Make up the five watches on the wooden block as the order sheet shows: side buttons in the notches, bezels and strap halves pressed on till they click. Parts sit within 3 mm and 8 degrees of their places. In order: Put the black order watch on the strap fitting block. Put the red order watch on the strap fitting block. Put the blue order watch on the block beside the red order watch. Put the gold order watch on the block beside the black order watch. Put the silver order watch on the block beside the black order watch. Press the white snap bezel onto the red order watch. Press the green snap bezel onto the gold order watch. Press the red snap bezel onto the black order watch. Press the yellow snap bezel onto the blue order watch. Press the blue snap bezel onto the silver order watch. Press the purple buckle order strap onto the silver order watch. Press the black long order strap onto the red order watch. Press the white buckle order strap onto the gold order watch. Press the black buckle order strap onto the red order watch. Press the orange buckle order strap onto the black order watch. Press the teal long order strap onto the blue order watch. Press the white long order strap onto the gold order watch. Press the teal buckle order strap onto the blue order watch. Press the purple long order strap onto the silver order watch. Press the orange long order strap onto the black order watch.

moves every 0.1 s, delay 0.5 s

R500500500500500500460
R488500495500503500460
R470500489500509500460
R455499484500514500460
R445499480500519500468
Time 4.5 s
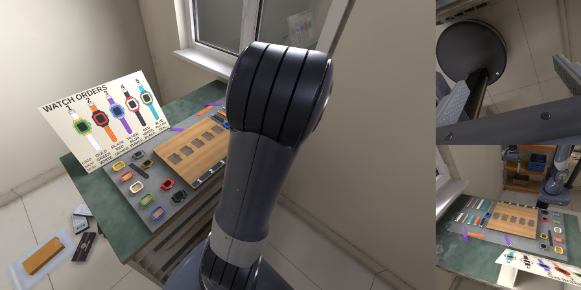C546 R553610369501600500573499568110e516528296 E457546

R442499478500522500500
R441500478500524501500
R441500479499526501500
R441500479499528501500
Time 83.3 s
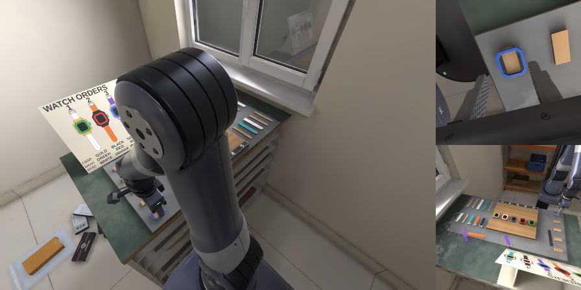C546 R449653322500600500429500571052e491528290 E457546

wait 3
R499507501501499500500
R498515502
R499517501
R501516501
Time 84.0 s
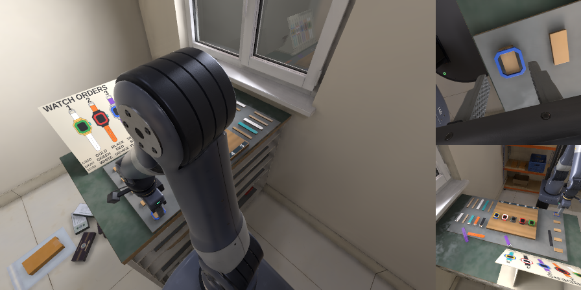C546 R449653323500600500429500571052e490528291 E457546

R501512500
R501507500
R501503500
hold
hold
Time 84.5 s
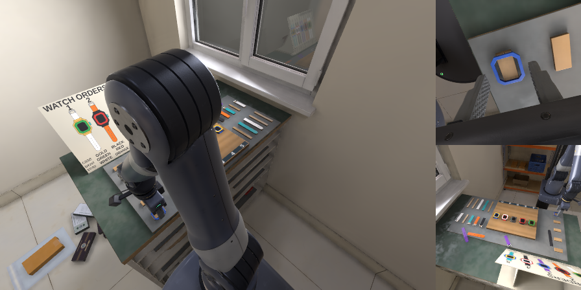C546 R448658323500600501429500570052e486530294 E457546

hold
R501500500500500500479
hold
hold
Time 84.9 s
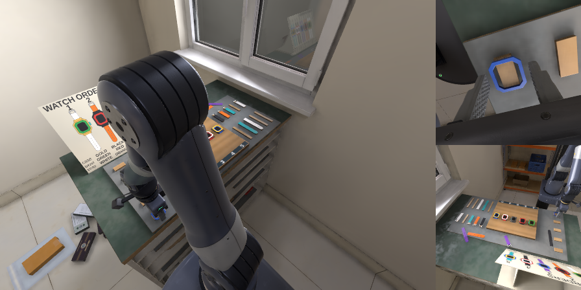C546 R448662323500600501429500570052e483531296 E457546

hold
hold
hold
hold
hold
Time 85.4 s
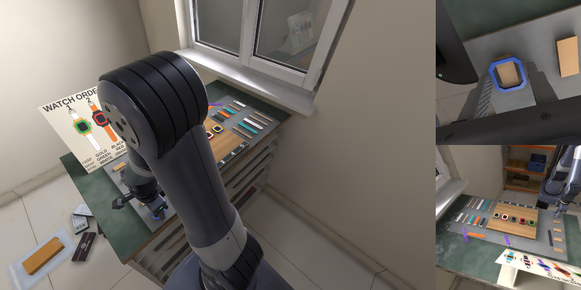C546 R448662323500600501429500570042e483531296 E457546

R501486502500502500500
R503473508500506500500
R510474527500514500500
R516485546500522500500
R520493558500529499500
R522498561500533499500
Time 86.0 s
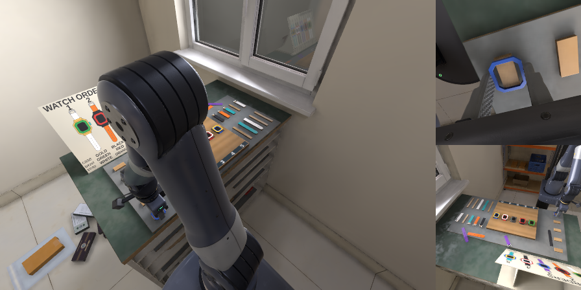C546 R448661323500600501429500570039e483531296 E457546

R523500562500536500500
R522500561500537500500
R522500561501537499500
R522501562501537499500
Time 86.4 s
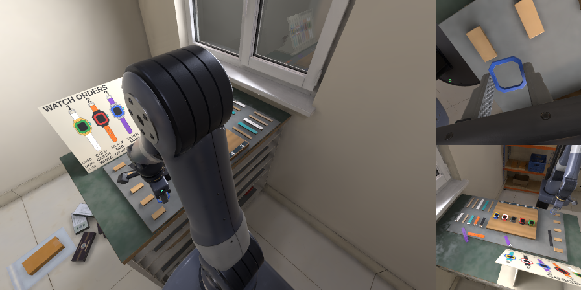C546 R453652337500600500449500586039e490529295 E457546

R522501561501536500500
R522501561501534500500
R520500556500529500500
R518501550500524500500
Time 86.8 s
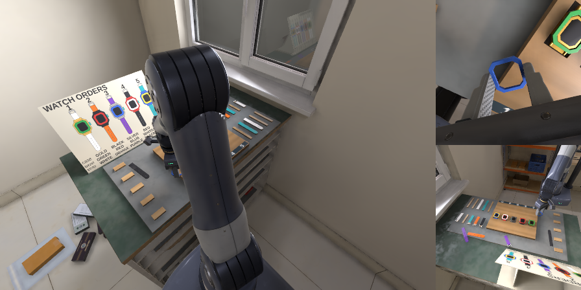C546 R463652364500600499501501600039e490533309 E457546

R514505539501517500500
R509508526501511500500
R505505513501506500500
R502502504
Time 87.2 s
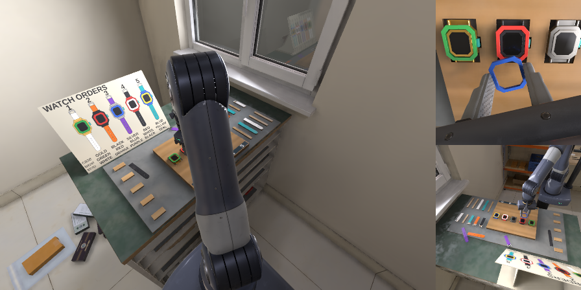C546 R473652390500600499551501586039e492540324 E457546

hold
R500499499
hold
hold
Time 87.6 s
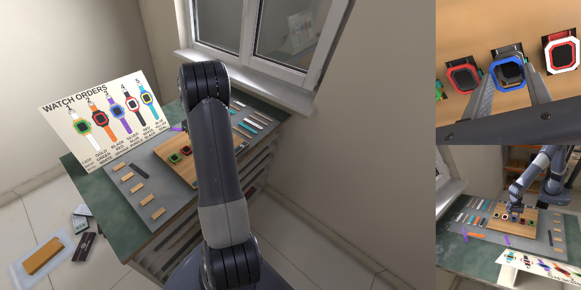C546 R478654405499600499569501572039e494548336 E457546

hold
R500499498
hold
hold
